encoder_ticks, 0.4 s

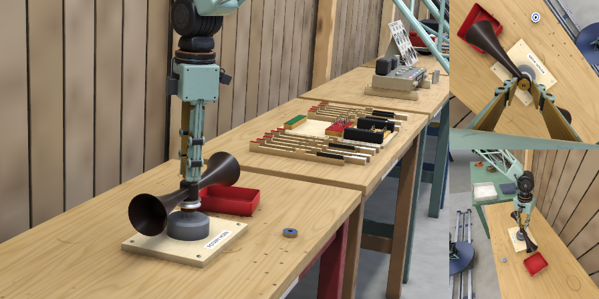R joints 26 44 83 0 53 -66, 826 -392 1038, 0 0 -100, -64 77 0, 41. Torso joints 156. Camera 145 1085 1514, 36 -90 -26, -92 -39 5
2347,2547,2992,2049,2650,1293,41,156

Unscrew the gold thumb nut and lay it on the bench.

2346,2547,2993,2047,2650,1723,41,156
